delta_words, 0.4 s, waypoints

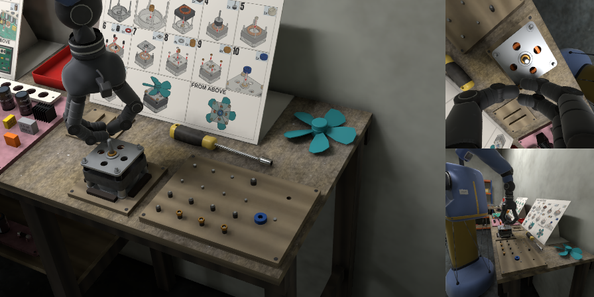R -271 701 960, -1 100 0, -92 -1 -39, 0, tips 0 -12 158, 15 10 159, -15 7 158. Camera 766, -5 62 79, 100 7 0

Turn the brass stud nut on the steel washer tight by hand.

R right 5 near 1 cw 46 open 1t500506497i500495498m500497499
